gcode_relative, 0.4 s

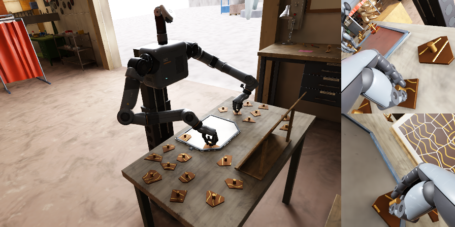R 448 -74 35, 6 3 -100, 81 59 6, 10, tips 17 32 124, 25 58 125, 6 57 124, -14 43 57. L 358 377 25, -2 -7 -100, 27 96 -7, 5, tips 17 -32 123, 24 -53 125, 6 -54 124, -13 -40 64. Base. Camera 1073 -907 802, -66 58 -47, 70 71 -10

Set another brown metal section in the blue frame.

T1 G91 G1 X0.0 Y-1.7 Z15.6 A0.0 B0.0 C-0.3 S21.9
T1 M100 (thumb) -0.1 -5.0 -0.4
T1 M100 (index) 1.1 5.8 0.0
T1 M100 (middle) 0.0 5.9 0.0
T1 M100 (ring) -0.1 -1.2 5.1
T2 G91 G1 X-0.7 Y-7.5 Z21.3 A0.0 B0.0 C-0.5 S0.0
T2 M100 (thumb) 0.6 -1.4 -0.4
T2 M100 (ring) -0.1 0.0 -3.0
